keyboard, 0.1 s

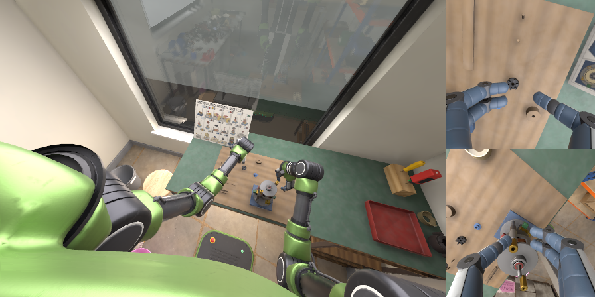R 302 735 292, 4 99 -10, 37 -11 -92, 29, tips 0 -23 145, 12 24 146, -12 23 146. L 121 838 506, 0 100 -3, 17 3 98, 35, tips 0 27 130, 12 -26 131, -12 -26 131. Base. Camera 947, 0 82 57, 100 0 0

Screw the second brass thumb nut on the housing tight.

R> a6 f2 q9 x7 thumb 0 3 0 index 0 -2 0 middle 0 -2 0 L> x1
